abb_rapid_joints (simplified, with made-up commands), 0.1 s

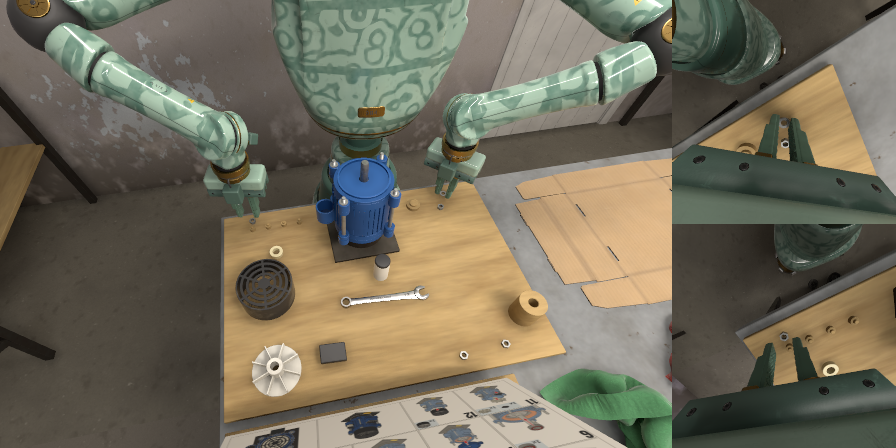R joints 90 63 -126 127 -138 71 -121, 310 -283 876, 0 1 -100, 11 99 1, 25. L joints 84 37 -127 129 -149 76 44, 268 164 852, 0 1 -100, 61 79 1, 14. Torso joints 389. Base. Camera 800 -112 1483, -59 2 -81, 7 100 -2
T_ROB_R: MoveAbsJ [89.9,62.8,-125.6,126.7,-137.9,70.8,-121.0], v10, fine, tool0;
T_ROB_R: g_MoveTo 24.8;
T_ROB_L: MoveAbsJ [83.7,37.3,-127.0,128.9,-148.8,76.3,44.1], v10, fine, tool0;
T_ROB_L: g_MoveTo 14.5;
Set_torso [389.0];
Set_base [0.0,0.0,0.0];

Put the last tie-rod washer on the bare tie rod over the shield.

T_ROB_R: MoveAbsJ [89.9,62.9,-125.6,126.7,-137.9,70.7,-121.1], v10, fine, tool0;
T_ROB_L: MoveAbsJ [89.0,38.3,-124.4,134.0,-144.1,80.3,42.7], v300, fine, tool0;
T_ROB_L: g_MoveTo 0.0;
Set_base [0.1,-0.1,0.0];
